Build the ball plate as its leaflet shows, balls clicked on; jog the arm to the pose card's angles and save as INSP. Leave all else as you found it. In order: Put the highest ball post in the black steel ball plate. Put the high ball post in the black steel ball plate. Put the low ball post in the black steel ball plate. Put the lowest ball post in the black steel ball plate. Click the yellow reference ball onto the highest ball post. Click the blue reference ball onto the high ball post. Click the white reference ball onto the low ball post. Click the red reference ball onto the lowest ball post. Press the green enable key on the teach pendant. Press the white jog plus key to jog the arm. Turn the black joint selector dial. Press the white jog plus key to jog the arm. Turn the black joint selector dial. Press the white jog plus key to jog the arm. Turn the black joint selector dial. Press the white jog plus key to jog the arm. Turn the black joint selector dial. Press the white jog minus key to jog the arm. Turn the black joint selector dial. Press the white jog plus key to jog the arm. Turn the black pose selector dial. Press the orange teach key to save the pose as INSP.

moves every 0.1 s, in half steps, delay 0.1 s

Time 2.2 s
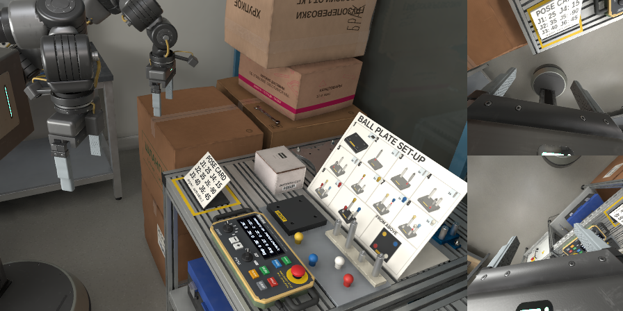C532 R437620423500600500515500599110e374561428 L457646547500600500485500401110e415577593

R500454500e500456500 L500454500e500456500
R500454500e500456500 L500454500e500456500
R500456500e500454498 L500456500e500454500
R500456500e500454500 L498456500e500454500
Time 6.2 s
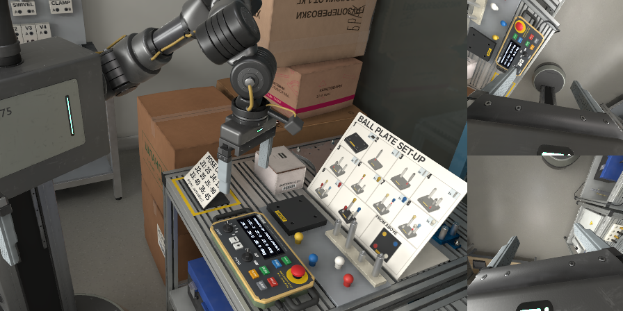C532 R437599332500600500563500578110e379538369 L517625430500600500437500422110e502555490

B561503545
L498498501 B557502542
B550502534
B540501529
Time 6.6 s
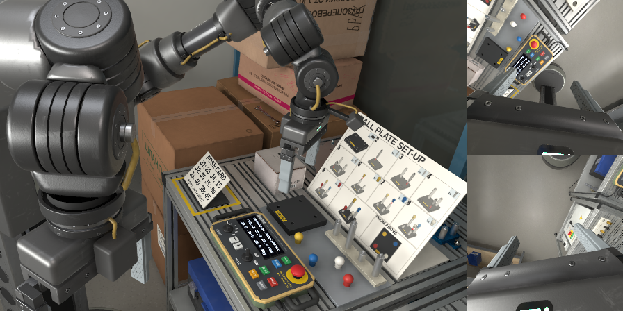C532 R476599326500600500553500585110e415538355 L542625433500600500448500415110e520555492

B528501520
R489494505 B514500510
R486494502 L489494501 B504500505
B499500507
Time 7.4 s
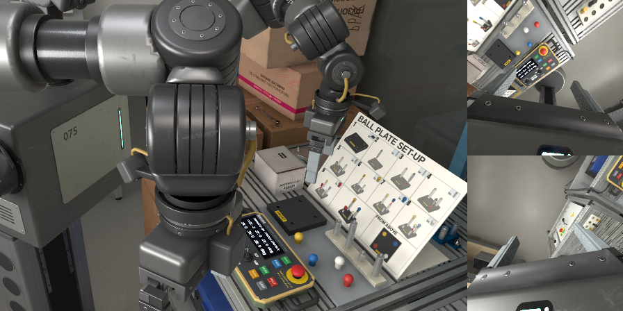C532 R498599330500600500543500590110e437538351 L553625444500600500457500410110e528554498

B500500551
B500500558
R498498501 L496498501 B500500564
B500500569
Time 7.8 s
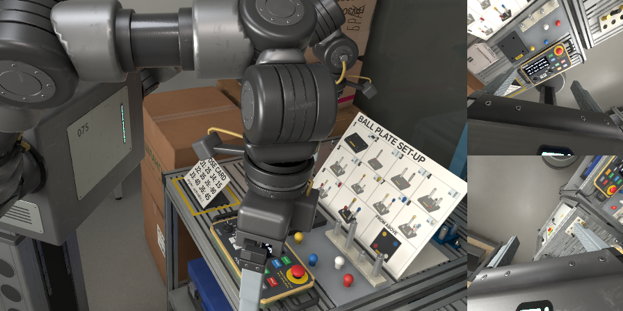C532 R518599346500600500528500596110e453538357 L554625467500600500472500404110e521555516

R503500504 B500500575
L501500504 B500500579
R498498504 B500500581
B500500584
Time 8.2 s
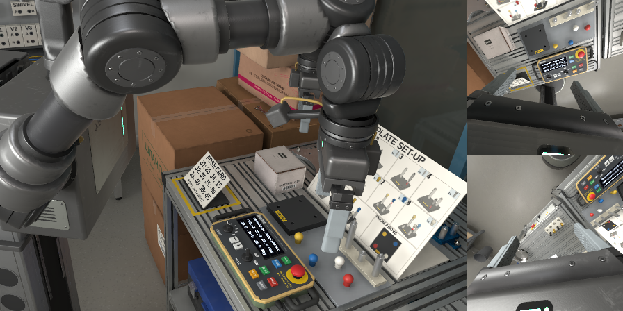C532 R541599374500600500506500600110e474538369 L549625499500600500494500400110e506555539

B500500584
B500500584
B500500583
B500500582
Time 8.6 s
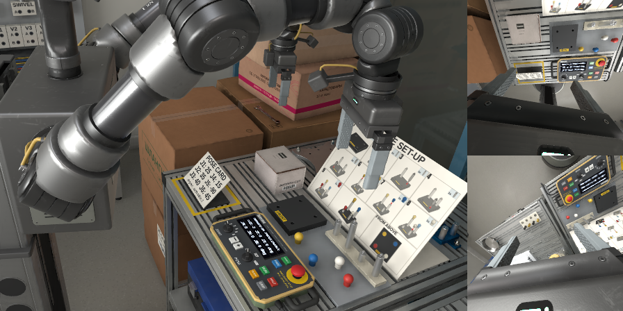C532 R558599409500600500482500598110e495538388 L535625533500600500519500402110e484555561

B500500580
B500500575
B500500571
B500500565
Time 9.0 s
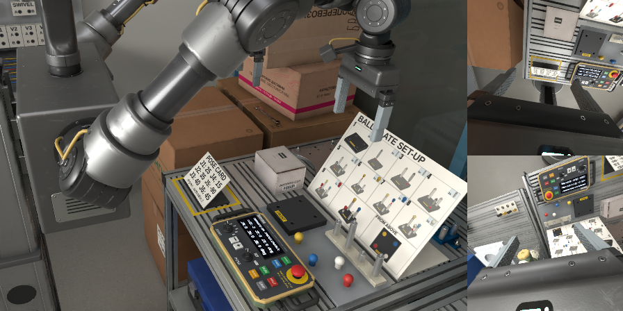C532 R565599441500600500462500593110e509538410 L517625557500600500538500408110e458555575

B501500558
R499500497 L501500498 B501500550
B500500544
R501500496 B500500536
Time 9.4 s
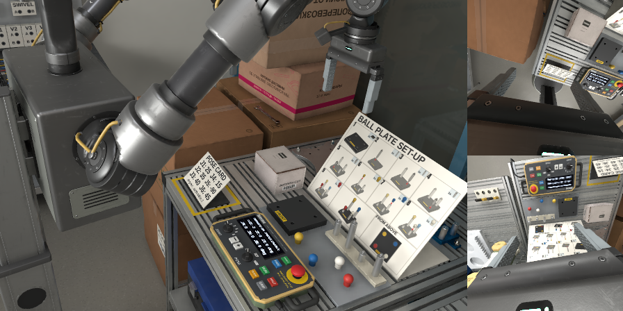C532 R566599471500600500445500583110e517538429 L497625576500600500555500417110e437555583

L500498497 B500500527
B500500518
R503500497 L503498497 B500500509
R501500496
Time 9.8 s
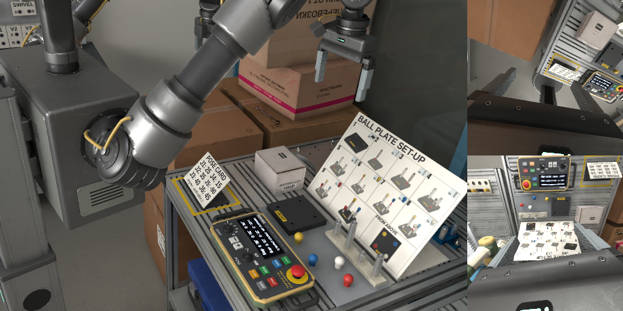C532 R565599482500600500439500579110e519538438 L488625582500600500561500421110e427555584

L503500497
hold
R500500500
hold
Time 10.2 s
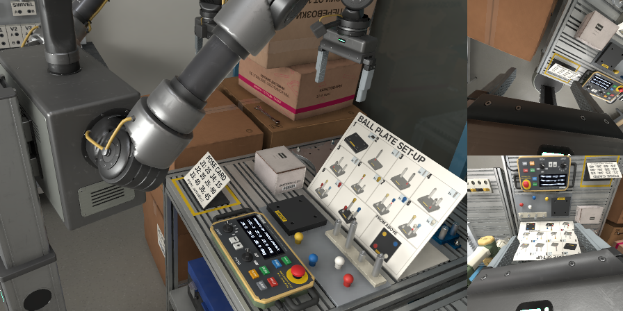C532 R565599482500600500439500579110e519538438 L489625582500600500561500421110e427555584

hold
hold
hold
E490505
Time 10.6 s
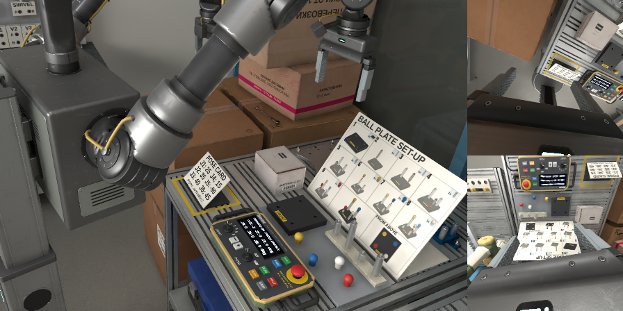C532 R565599482500600500439500579110e519538438 L489625582500600500561500421110e427555584

E465517
E431532
E401547
E385554
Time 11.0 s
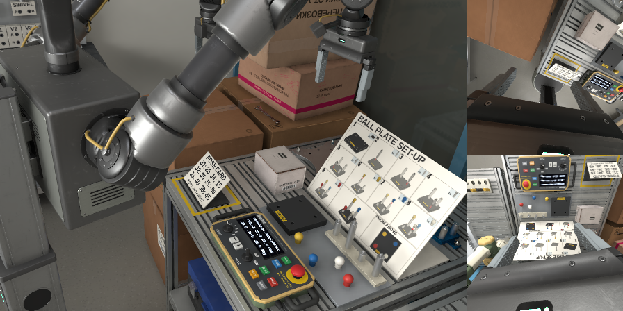C532 R565599482500600500439500579110e519538438 L488625582500600500561500421110e427555584

E389553
E410542
E445526
hold
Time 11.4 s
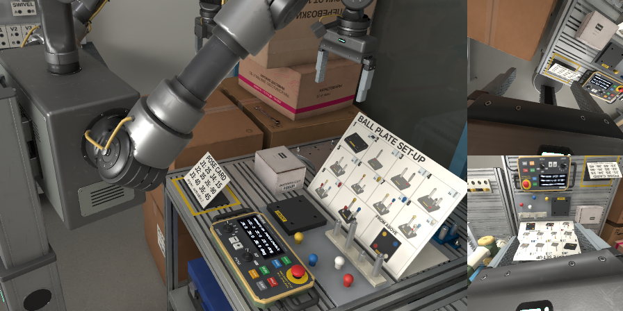C532 R565599482500600500439500579110e519538438 L489625582500600500561500421110e427555584

hold
hold
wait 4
R500502500500498500500
R502508498500490500500
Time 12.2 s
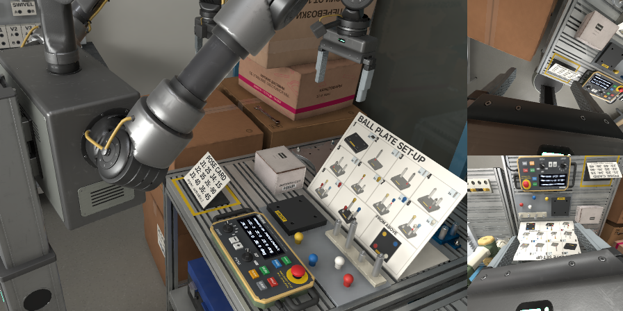C532 R565599482500600500439500579110e519538438 L488625582500600500561500421110e427555584

R504516494498482502500
R508526490498472502500
R510534490496462502500e522518493
R512542489496454502500e530522489
